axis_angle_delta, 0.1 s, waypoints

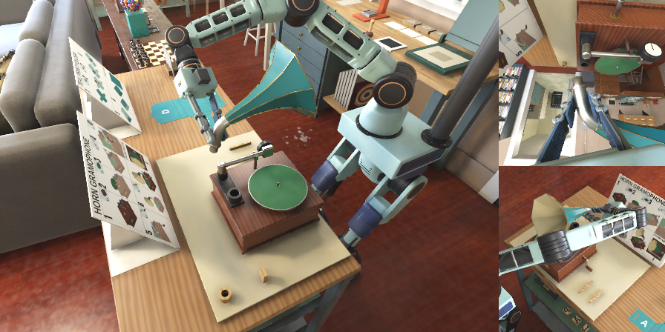R 573 -71 291, -1 85 -53, -95 -17 -26, 29. Base. Camera 767 506 794, -32 -62 -72, -90 44 1

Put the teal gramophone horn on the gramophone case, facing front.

position: -0.5 3.9 -2.8; rotation: -0.02 1.00 0.03 7.9; gripper: 0.0
base: 0.0 0.0 0.0
